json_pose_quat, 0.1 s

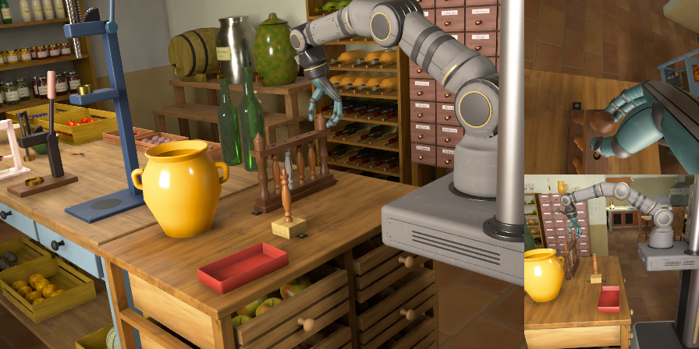R 578 -101 181, 27 29 -92, -61 -69 -40, 34, tips 12 16 104, 18 63 105, 3 62 105. Base. Camera -444 978 506, 73 -62 -30, -66 -74 -10
{"arm": {"position": [0.578, -0.101, 0.181], "rotation": [0.189, -0.916, 0.347, -0.073], "gripper": 0.034, "thumb": [0.012, 0.016, 0.104], "index": [0.018, 0.063, 0.105], "middle": [0.003, 0.062, 0.105]}, "base": [0.000, 0.000, 0.000]}

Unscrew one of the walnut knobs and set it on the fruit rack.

{"arm": {"position": [0.578, -0.101, 0.180], "rotation": [0.157, -0.772, 0.604, -0.122], "gripper": 0.033, "index": [0.018, 0.061, 0.105], "middle": [0.003, 0.063, 0.106]}, "base": [0.000, 0.000, 0.001]}
